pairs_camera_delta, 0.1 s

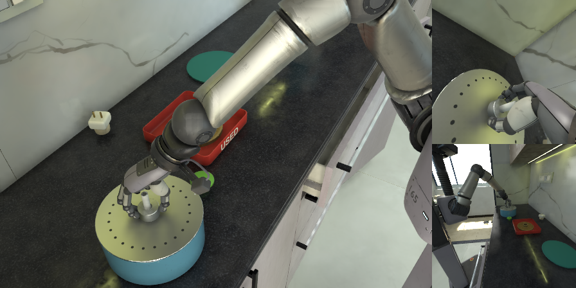R -121 115 706, 3 73 68, -99 12 -8, 34, tips 13 14 104, 20 61 105, 5 62 105, -8 36 47. Base. Camera 1492, -3 -73 -68

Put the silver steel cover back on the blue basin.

position x=+0 y=-8 z=-6 grip=+16 thumb thumb_x=+0 thumb_y=-10 thumb_z=+0 index index_x=+0 index_y=+12 index_z=+0 middle middle_x=+0 middle_y=+12 middle_z=+0 ring ring_x=+0 ring_y=-1 ring_z=+4 | base forward=+0 left=+0 turn_left=+0.0
